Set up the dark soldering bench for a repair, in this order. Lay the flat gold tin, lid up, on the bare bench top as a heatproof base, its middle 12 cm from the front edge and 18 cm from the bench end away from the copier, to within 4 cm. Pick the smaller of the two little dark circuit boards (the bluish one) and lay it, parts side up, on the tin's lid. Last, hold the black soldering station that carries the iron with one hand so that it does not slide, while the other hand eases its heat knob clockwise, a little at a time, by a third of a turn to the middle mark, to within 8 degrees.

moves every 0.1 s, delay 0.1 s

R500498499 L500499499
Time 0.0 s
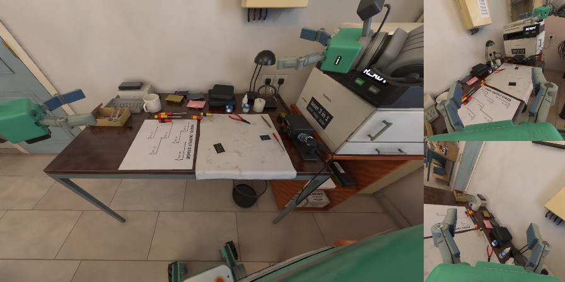C545 R550522353424507565560469573116e660539272 L430544323576507565565502424116e351506220 E483545

B501501497
B505504489
B511509479
B517513469
B522517458
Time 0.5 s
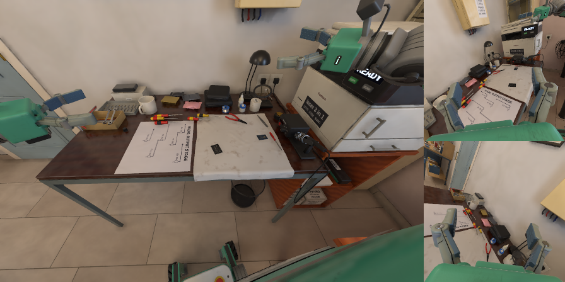C545 R550522353424507565560469573116e659539273 L430544323576507565565502424116e351506217 E483545

R496498498 B526520449
L498498498 B530523441
B534525434
B537527429
B539528425
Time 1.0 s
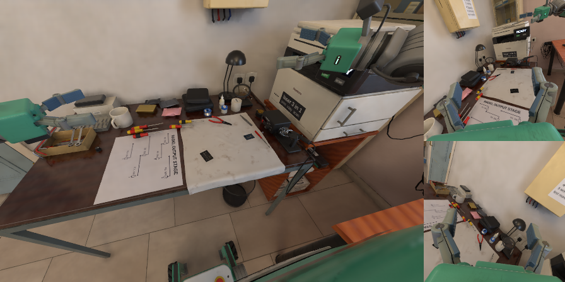C545 R550522353424507565560469573116e660539275 L430544323576507565565501424116e353506214 E483545

B541529422
B542530420
B542530420
B540529423
B538528426
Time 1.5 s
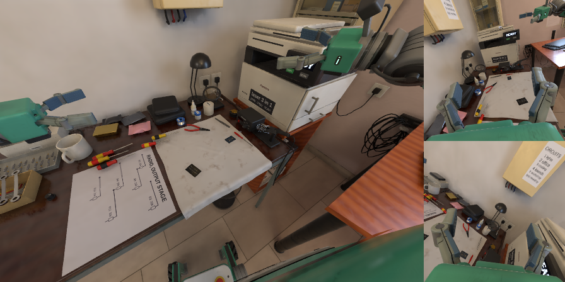C545 R550522353425507565560469573116e661539275 L430544323576507565565501424116e354506214 E483545

B536526431
B532524438
B528521444
B524518453
B520515462
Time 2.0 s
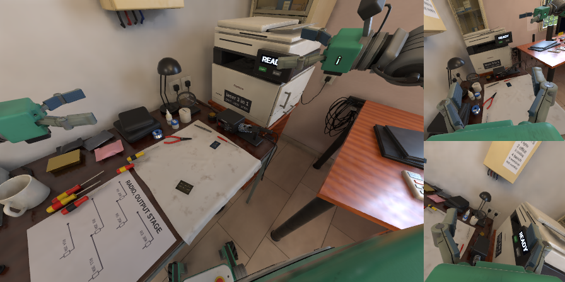C545 R551522353425507565560469573116e661539274 L430544323576507565565501424116e353506216 E483545

B514511473
B508507483
L502498498
hold
hold
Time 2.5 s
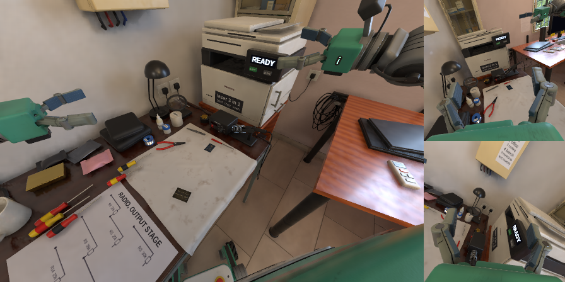C545 R551522352424507565560469573116e660539272 L431544323576507565565501424116e352506220 E483545

hold
hold
hold
hold
E509499
E533497
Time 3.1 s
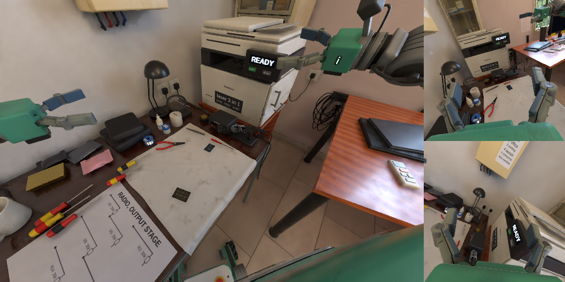C545 R550522353424507565560469573116e660539272 L430544323576507565565502424116e351506220 E483545

E567494
E600490
E623488
E633487
E628488
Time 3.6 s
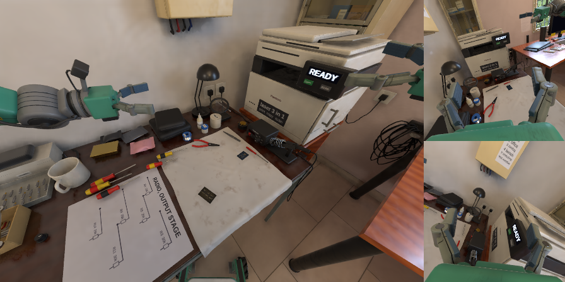C543 R591523327453507588583469547116e664540212 L469545342594507534534502406116e357507274 E504543

E608490
E575493
hold
hold
hold
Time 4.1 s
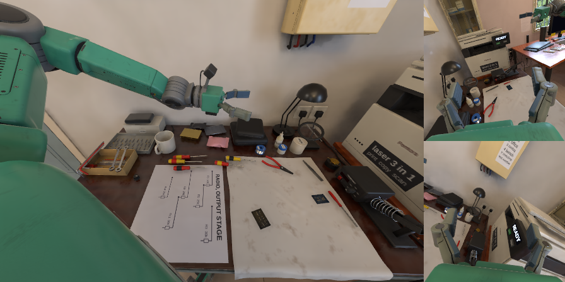C541 R629524267504507600595469498116e633541131 L531546343598507481481502402116e401508341 E535540

hold
hold
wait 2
L490503515496493503500
L480507531492485506496
L473509540491481507500
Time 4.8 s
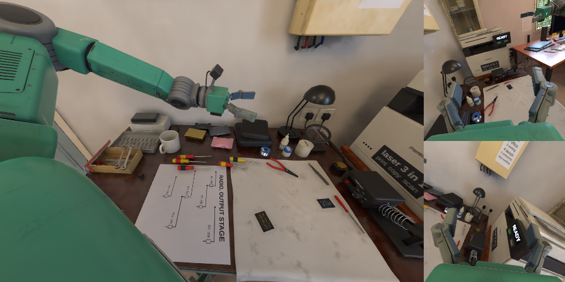C540 R629524265506507600595469496116e631541129 L531547345598509483483499401116e401509342 E536540

L474510541491480507492
L481508532492483506500
L489507516494490505500e482538499
L490505512497492503500e488540500
L489503515498491502500e489531498
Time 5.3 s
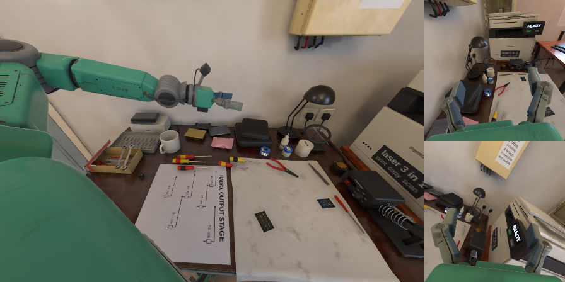C540 R630524265506507600595469497116e632541129 L522552361598519509513484402108e388523339 E536540

L489502516497491502500e494520498
L489505516496490503500e495513498
L485509524494484505497
L480512531493478506495
L478514533493476506500
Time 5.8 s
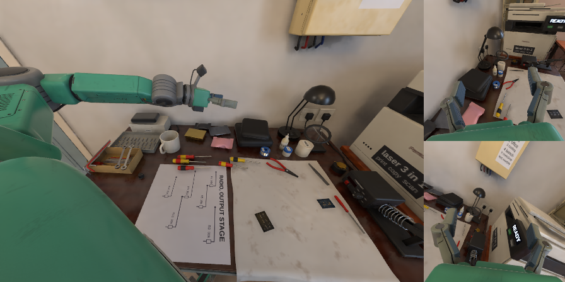C540 R630524265506507600595469497116e632541129 L515556372592527528534478409108e383535337 E536540

L479515532493475506500
L481516530493475506500
L482515528493475505495
L483516525493475505500
L484517523493475505500
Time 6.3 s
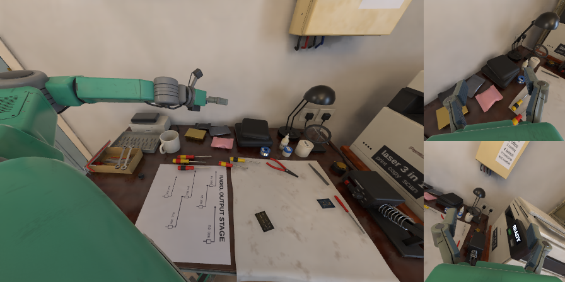C540 R630524265506507600595469496116e632541129 L505565389568542560573473437098e385536339 E536540

L485518522493474505500
L485518521493474504496
L486518519493475504500
L487518518493475504500
L488519516493474503500
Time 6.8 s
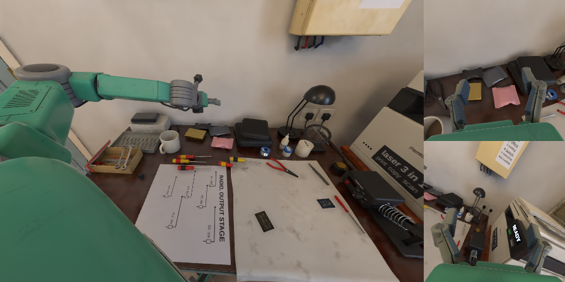C540 R630524265506507600595469496116e632541129 L496575401531555578594473481094e396534346 E536540

L488520515493474503495
L489520513493475503500e535504514
L490519512493475502500
L491520511493475501500
L491519510493475501497
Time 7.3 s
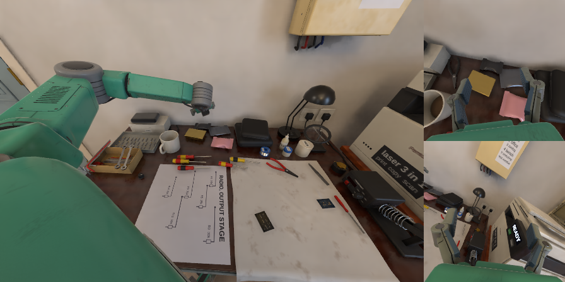C540 R629524265506507600595469496116e632541129 L490586410491566575593478530089e413534353 E536540

L492519509492475501500
L492519508492475501500
L493520507492475500500
L494520506492476499500
L494520505492476499500
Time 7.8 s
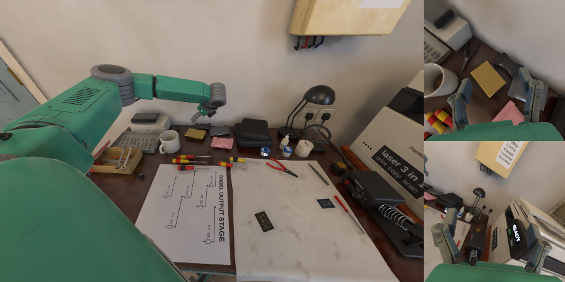C540 R629524264506507600595469496116e631541129 L486598415459575552568487572086e430538357 E536540

L494520504492476499500
L496520504491476499500
L497517503492479498500
L497510500496488499500
hold
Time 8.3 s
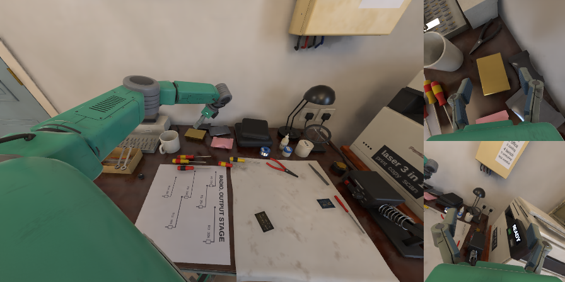C540 R629524264506507600595469496116e631541128 L484609418445582517530500595086e448546357 E536540

hold
hold
hold
hold
L499497500
hold
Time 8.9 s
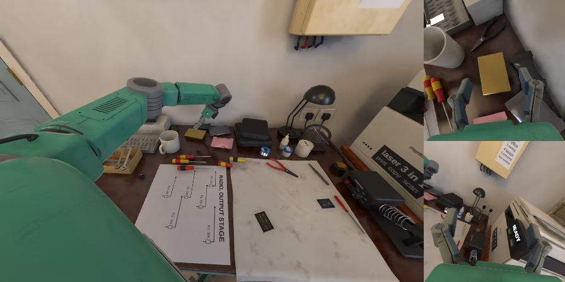C540 R629524264506507600595469496116e631541128 L483610418444582516527500596086e449546357 E536540

L499498499
hold
hold
L492510498500499500500
L487523497
L485530497
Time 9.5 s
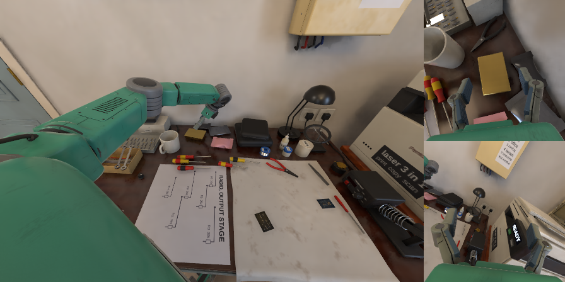C540 R629524264506507600595469496116e631541129 L482611418444582515527500596086e448547357 E536540

L486529498500499499500
L490525499
L494520499
L496515499
L497511500500500500476
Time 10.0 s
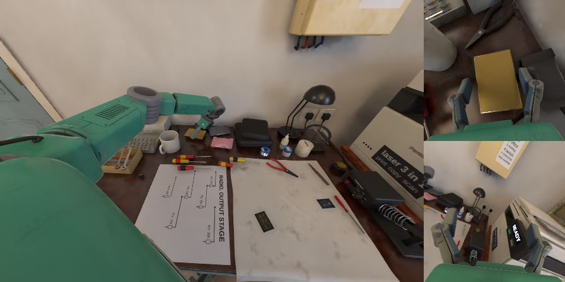C540 R629524264506507600595469496116e631541128 L477626417445582515525500597086e445553357 E536540

L498505500
hold
L499499499
hold
hold
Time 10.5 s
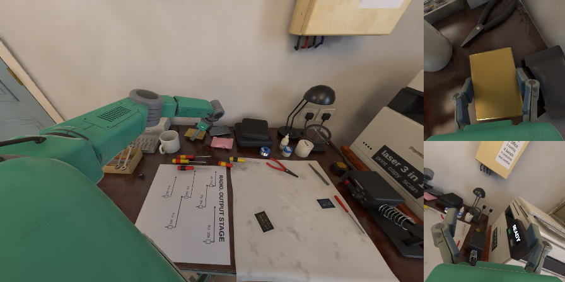C540 R629524264506507600595469496116e631541128 L476629417444582514525500597074e446555356 E536540

L499496499
L499481499
L499462497
L498448491e483478503
L498444485
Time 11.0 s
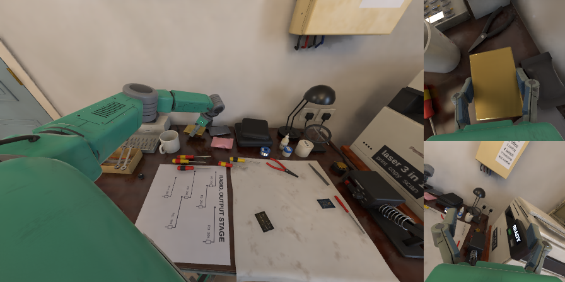C541 R629524264506507600595469497116e631541128 L476619416445582515526500597074e443551357 E536540

L498450484
L498459485e492475499
L498477490e498482500
L499491496
hold
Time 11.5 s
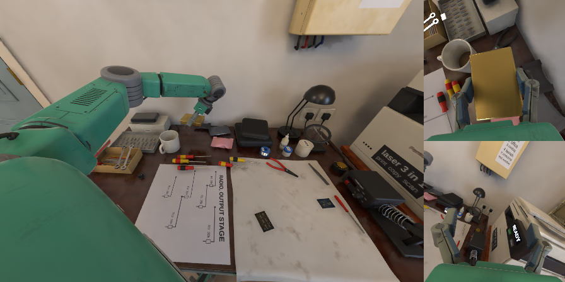C540 R629524264506507600595469496116e631541129 L476599410445582515526500597074e434539357 E536540

hold
B500499500
B499492500
B498480502
B497466504
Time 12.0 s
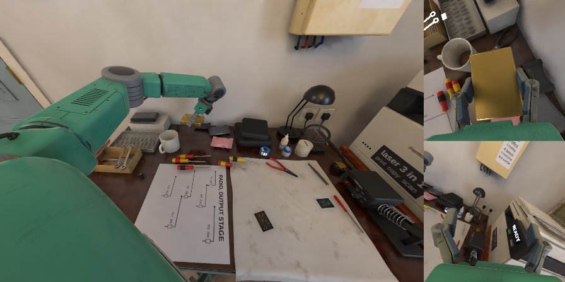C541 R629523264506507600595468497116e632541128 L476600409445582514525500597074e436538357 E536540

B496454505
B495445506
B494440506
B494440506
B495443506
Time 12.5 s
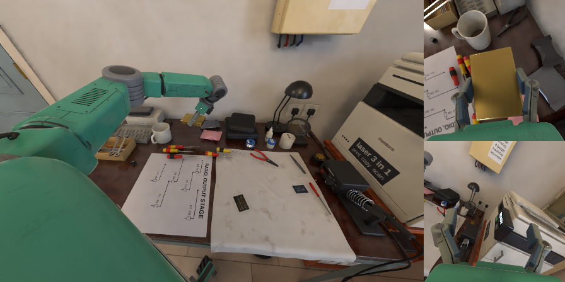C541 R631524263506507600595469496116e632542126 L477599408445582515526500597074e437538356 E536540

B495450506
B496459504
B497470503
B499484502
hold
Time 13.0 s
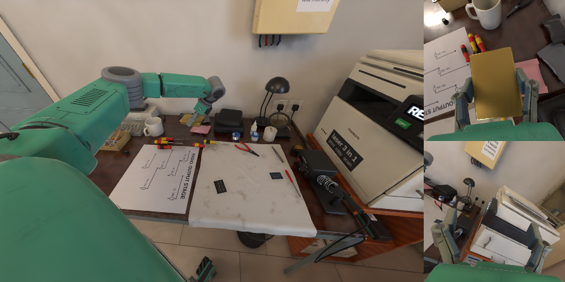C540 R629524265506507600595469496116e630541130 L475599410444582515526500597074e433539359 E536540

hold
hold
hold
hold
hold
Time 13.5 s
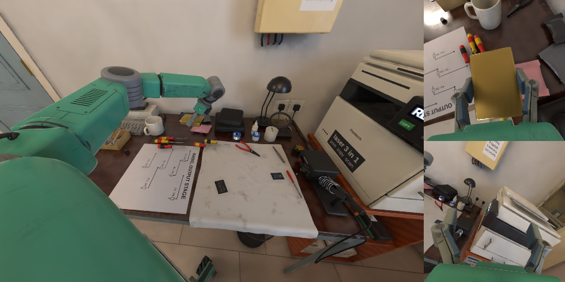C541 R629523265506507600595468497116e632541129 L475600410445582514525500597074e435539357 E536540

hold
hold
hold
hold
L484498491500501500500e484492498
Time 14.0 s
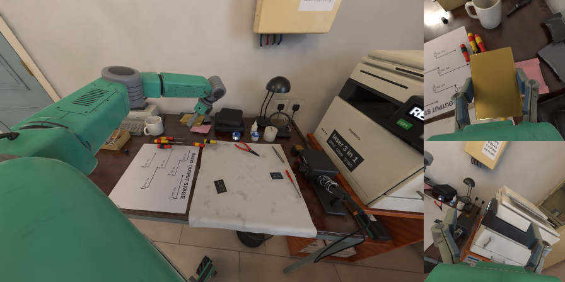C540 R629524264506507600595469496116e631541128 L476599410444582515525500597074e435538357 E536540

L467497481500503500500e464489496
L454496475500504499500e448491491
L448497472500504500500e445496487
L447500470499504500500e442502482
L447500470499504500500
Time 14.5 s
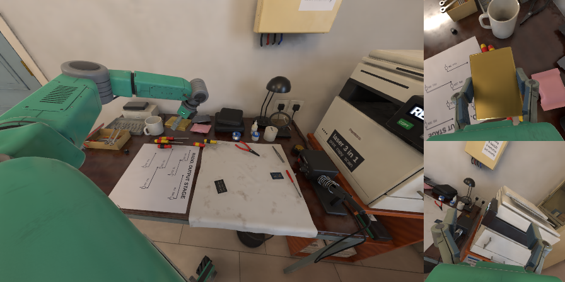C540 R629524264506507600595469497116e631541128 L456599398446582519532499595074e414534353 E536540

L446501470499504500500
L446502469499504501500
L447503469500504501500
L448505470500504501500
L447506470500504500500
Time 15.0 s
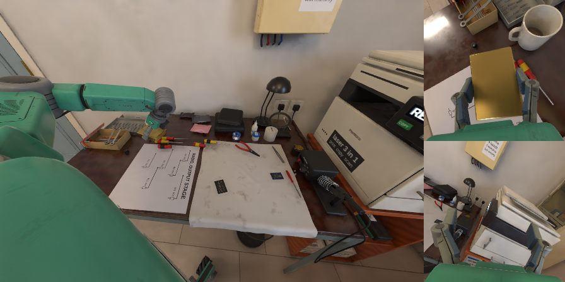C540 R629524265506507600595469497116e632541129 L428601382448582523540499592074e383539337 E536540

L448507470500504500500
L448507470500504501500e460515446
L448508470500504501500
L449510470499504500500
L450511470500504500500
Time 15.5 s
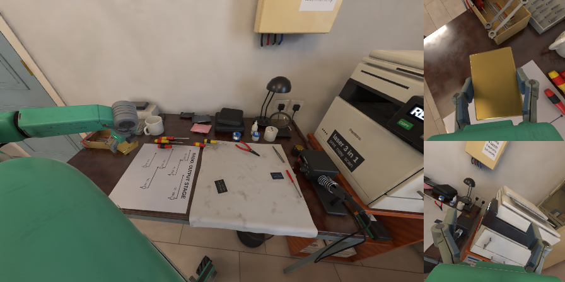C540 R630524265506507600595469497116e632541129 L400606367450582527547500588074e360547308 E536540

L450512470500504501500
L451513471500504501500e485497435
L452517472500504500500e492495440
L455520474500503500500e496495447
L464523478501503500500e499496459
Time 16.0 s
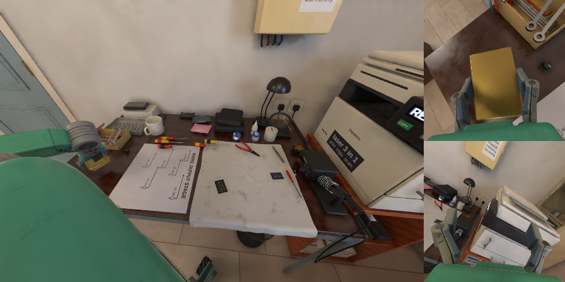C540 R630524265506507600595469497116e632541129 L375614353451582530553500585074e350548273 E536540

L475524484501503500500e500496474
L486522491e501502491
L494518496
L499513499
L501510499500500500522
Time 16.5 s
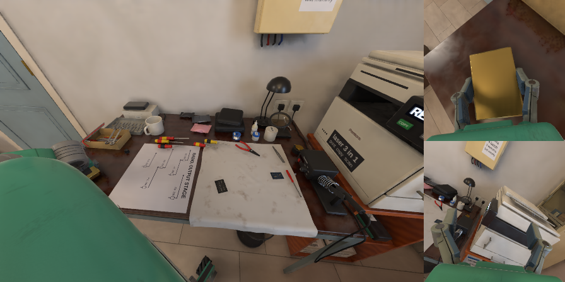C540 R630524265506507600595469497116e632541130 L363626346452582532556500583074e350548262 E536540

L501505499
hold
hold
hold
hold
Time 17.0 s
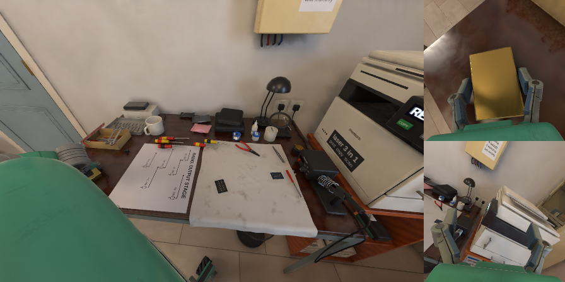C540 R630524265506507600595469497116e632541130 L363629346452582532556500583095e350549263 E536540

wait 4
L501499499
hold
hold
hold
L505481502500501500500
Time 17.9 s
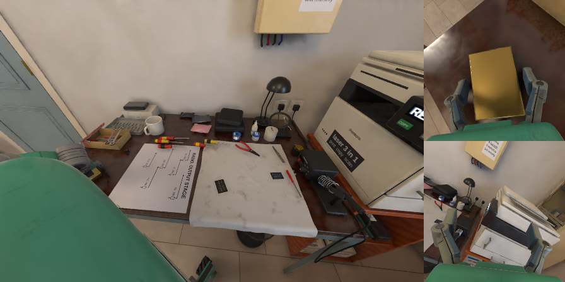C540 R630524265506507600595469496116e632541130 L363629346452582532556500583096e350549263 E536540

L512466507500503500497
L527466516500511500500
L541474526500518500494
L550483532500519500500
L553490533500518500500e503498547
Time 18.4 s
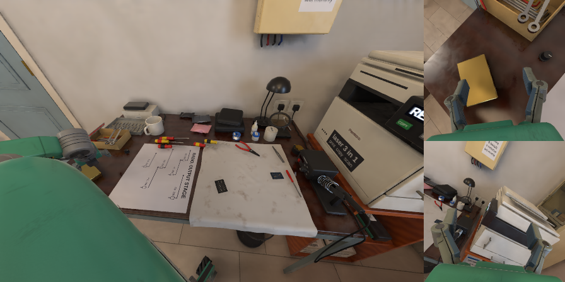C540 R630524265506507600595469496116e632541130 L377616355459582541571500571093e350546267 E536540

L555493531500519500500
L557494528500520500497
L558495525500520500500
L559495523500521499500
L560495520500521499500
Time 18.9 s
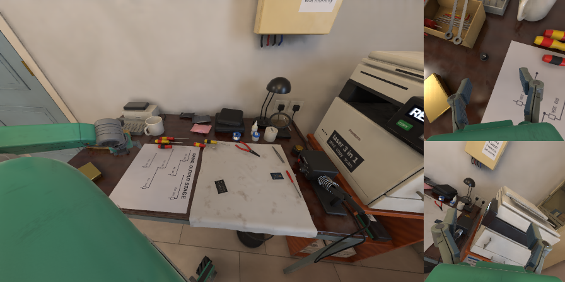C540 R630524265506507600595469496116e632541129 L408614370476582552591501541087e353547293 E536540

L560496517500521500496
L561497515500522499500
L562497513500522499496
L562497510500522499500
L563498507500522500500
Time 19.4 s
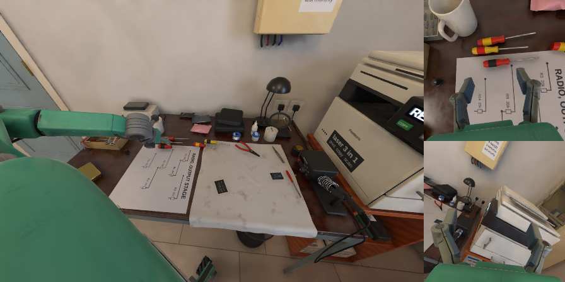C540 R630524265506507600595469496116e632541129 L441613379498582557600501502079e365545317 E536540

L563499503500522500500
L563499501500522499496
L563500498500522499500e535498531
L563501496500521499500e537499529
L562501493500521499500e540499528
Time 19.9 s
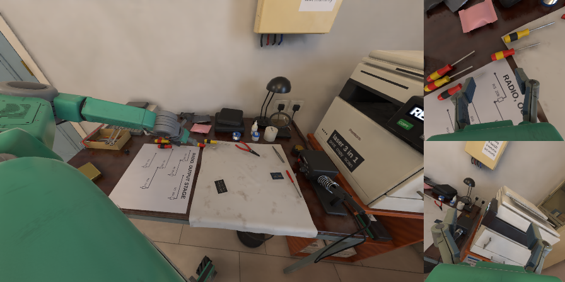C540 R630524265506507600595469496116e632541129 L476613381521583552592501462075e383542337 E536540

L562501490500521499497e541497526
L562502488500521499500e543500523
L561503486500521500497
L560504483500521500500
L559504481500520499500
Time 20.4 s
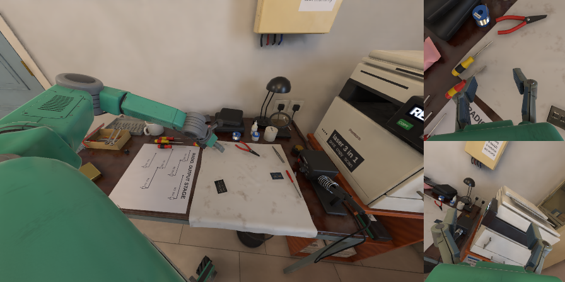C540 R630524265506507600595469496116e632541129 L510616375539583540571501429069e406542351 E536540

L558504480500520499500
L558504478500520499500
L557504476500519499500
L556505474500519499497e552503504
L555506472500518500500e552505500
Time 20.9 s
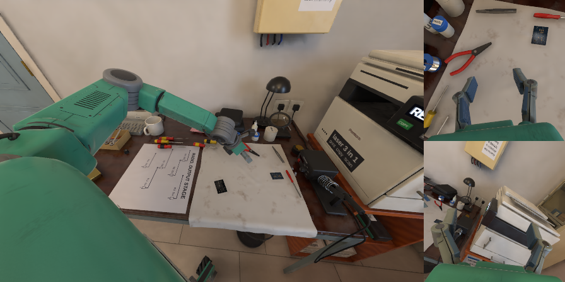C540 R629524265506507600595469496116e631541129 L542619363552583523540500408069e433541357 E536540

L553506471500518500500e553506497
L549505473500517499500
L543505475499514499500
L534503479500511499500
L525502484500509499500
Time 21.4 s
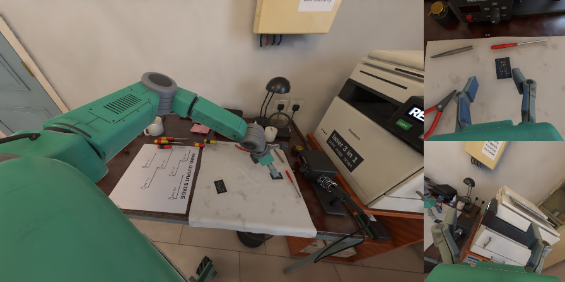C540 R629524264506507600595469496116e631541129 L569623348556583506511500401066e459543356 E536540

L513501491
hold
hold
hold
hold
